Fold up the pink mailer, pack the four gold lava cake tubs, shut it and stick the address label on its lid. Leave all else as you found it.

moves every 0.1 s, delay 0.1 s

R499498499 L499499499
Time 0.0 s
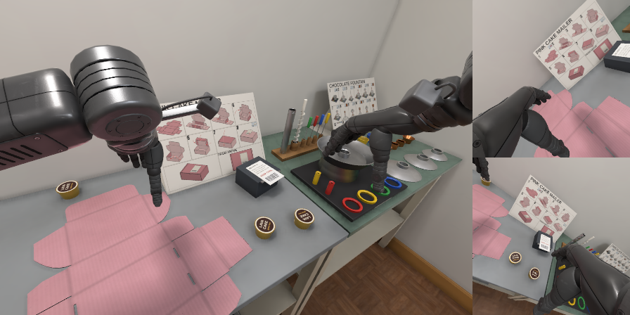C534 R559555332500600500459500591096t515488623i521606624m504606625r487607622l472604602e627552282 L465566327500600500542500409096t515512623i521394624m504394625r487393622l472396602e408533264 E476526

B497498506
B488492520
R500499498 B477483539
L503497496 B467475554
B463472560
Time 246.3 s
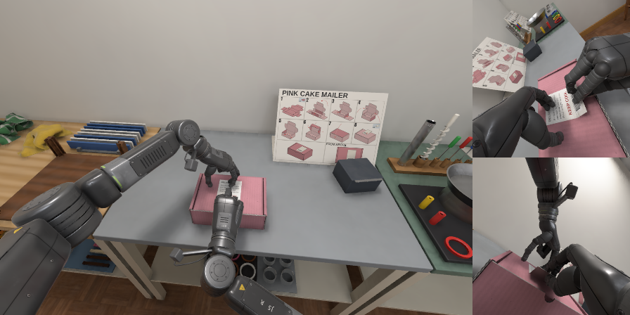C541 R493628347509557582506418557000t514541623i525551626m506552623r490543556l478542551e556632255 L488630366493600499402493481052t515487625i523420626m506421625r490459566l479461560e424580301 E497539

L499493487i501500500
L498495481i500502500m500500499
L498499479m500501499
L499502484m500502499
L500505491
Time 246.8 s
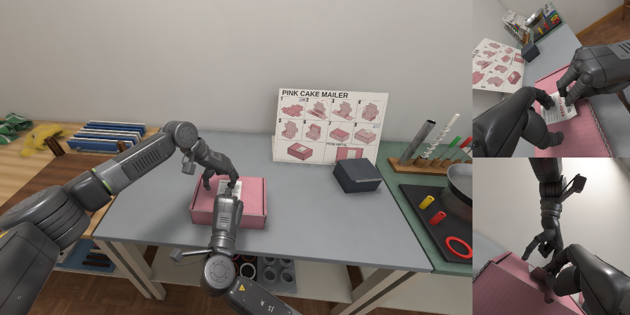C541 R493627347509557582506418557000t514541623i525551626m506552623r490543556l478542551e556632254 L487628360492600499402492481053t515487625i524419626m506419626r490459566l479461560e418581299 E497539

L500507497
L500507500
L500506500
hold
L499505500i500499500m500499501
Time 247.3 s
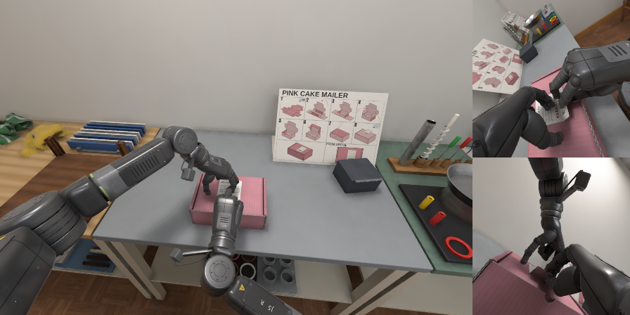C541 R493628347509557581506418557000t515541623i525551626m506552623r490543556l478542551e556632255 L487630358493600499402492481051t515487625i524421625m507421625r490459566l479461560e417582298 E497539

Lm500498501
Li500498500
R500499500
Lm499497501
hold
Li500497500
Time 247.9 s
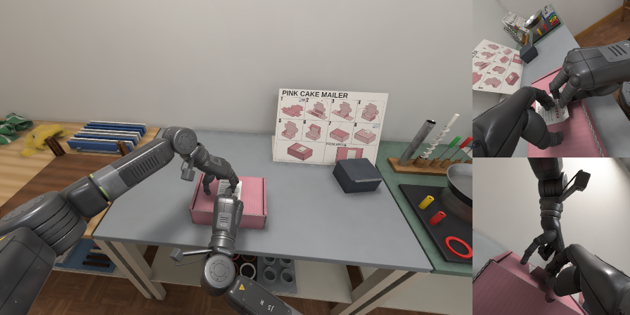C541 R493628348509557582506418557000t514541623i525551626m506552623r490543556l478542551e556632255 L487630358493600499402493481051t515487625i524421625m507421625r490459566l479461560e417583298 E497539

Lm499497501
L499505500m499496502
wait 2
Rt501515494i498493498m500492496
R500498499t500507497i499497499m500496498 L499506500m500495502
R500497499t500499500i500500499m499500500 L499508500
R500497499i500501500m500501500 Li500498501
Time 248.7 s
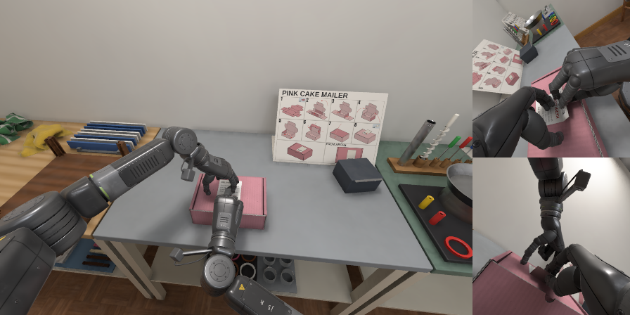C541 R493628348509557582506418557000t514541623i525551626m507552623r490543556l478542551e556632255 L487630358493600499402493481052t515487625i524419625m506421625r490459566l479461560e417583298 E497539

Rt500500499i501506501m500503500 Lm500494502
Rt500500499i501506501m500504500
R501498499t500499499i501507500m500504500 Lm500493502
R501497497t501493500i500513500m500508501r500498503l500499501
R500497496t501492501m500507502r500498506l501498505
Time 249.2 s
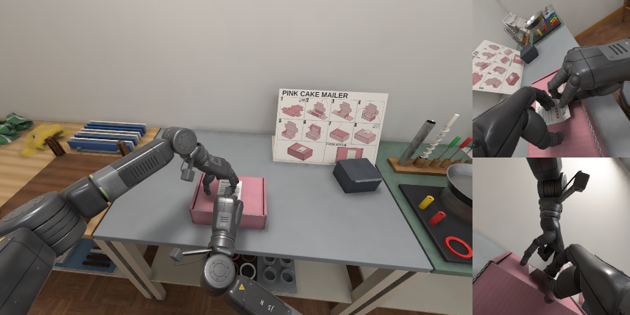C541 R493627348509557582506418557004t514535623i524552626m506555623r490543556l478542551e556632255 L487630358494600499402494481052t515487625i524420626m506421625r490459566l479461560e417583298 E497539

R500497494t501493501r500499505l501498504 Li500498500m500493502
R500496493t501496500m500503501r500500503l501499506 Lm500492502
R499496491r500500502
R499496489t500500499r500500502l501500504
R498495486t500502499r500500502l500500502 Lm499491502
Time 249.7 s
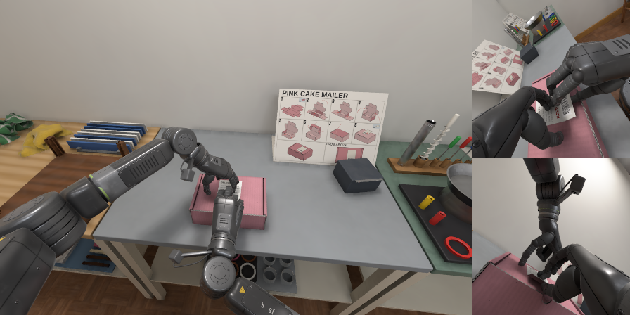C541 R493626346509557582506418557024t516525625i524564626m506563625r490541562l478540557e556633254 L487630358494600499402494481052t515487625i524420626m507421625r490459566l479461560e417583298 E497539

R498494485t500503499r500500502 Li499498500
R498494484t500504499r500500502l500500501
R498494484r500500502 Li499499500
R498495488t500505499 Li499500500
Rt500503500
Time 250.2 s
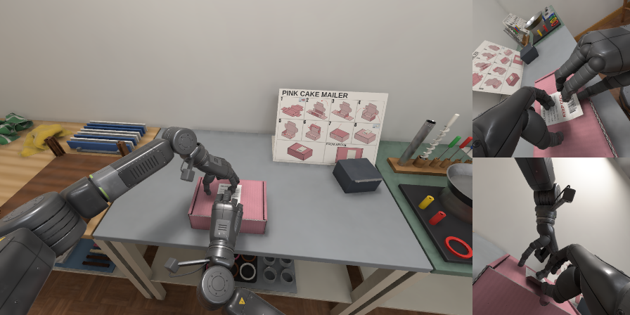C541 R492624340509557582506418556022t515527624i524564626m506563625r490541565l478539559e556633250 L487630358494600499402494481054t515487625i523418625m507419625r490459566l479461560e417583298 E497539

R501501501 Li500501500
Li500502500
hold
Lm499494503
Li501502500
Li501503500
R500501502 Li501501500
hold
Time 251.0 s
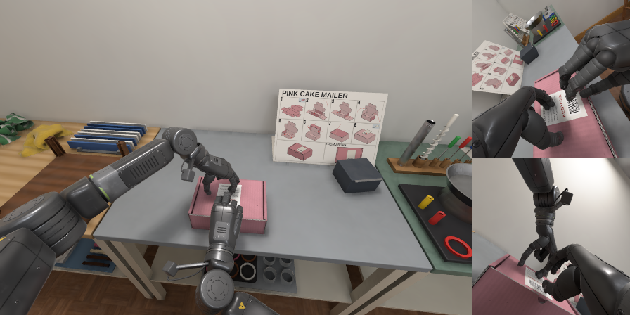C541 R492624339509557582506418557019t516530624i524564626m506563625r490541565l478539559e556634250 L487630358494600500402494481053t515487625i524420625m506419625r490459566l479461560e417583298 E497539

Li500499500
R501499501
Lm500494503
R507495498499499500500t499494500i500506499m500507500 L498507500
R518486494498498500500t499488500i500512499m500512500 L498503500
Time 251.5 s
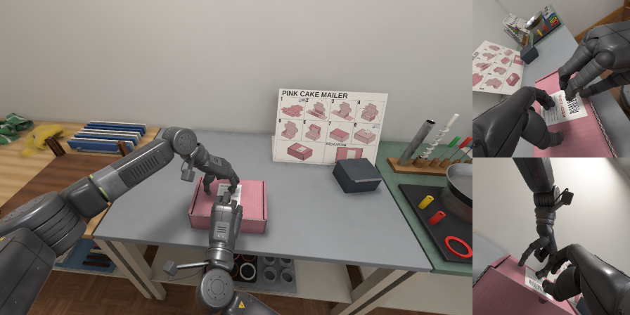C541 R492624339509557582506418557019t516530624i524564626m506563625r490541565l478539559e556634250 L487630358494600500402494481053t515487625i524420625m506419625r490459566l479461560e417583298 E497539

R532479493496496500500t500484501i500516500m500516501e531500495 L498499499m500494502
R542476495494494500500m500511500e543497497 L499496499m500495501
R549476499493492500500t500493500e551492501 L500495496m500497500
R553476501492491500500e558486504 L500494490
R555477502491490500500e563480508 L499495485m500504499
